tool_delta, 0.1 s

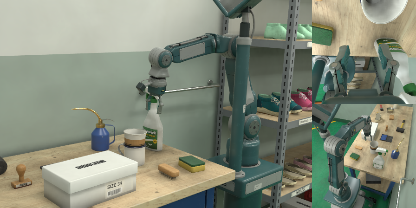R 1 333 1497, -10 99 8, -79 -13 60, 42. Base. Camera 551, 1 20 98, 100 -3 0

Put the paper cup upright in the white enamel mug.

done
